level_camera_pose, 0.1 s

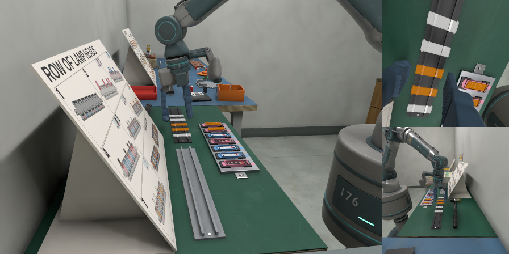R -5 266 812, 19 98 2, 97 -19 14, 56. Base. Camera 310, 1 35 94, 100 -2 0
R499567453519598502597481514056 B500500500

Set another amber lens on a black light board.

hold
